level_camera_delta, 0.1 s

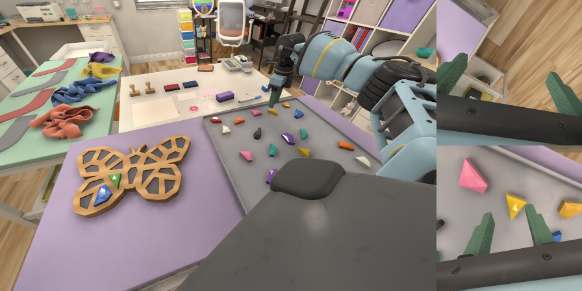R 235 365 610, -1 100 0, 59 1 81, 44. L -433 145 -108, 0 100 0, -73 0 -68, 110. Base. Head -43 46. Camera 431, 0 72 70, 100 0 0

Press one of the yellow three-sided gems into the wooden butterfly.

R509506508500505500500 L500499500500500500500 B500500500 E500500
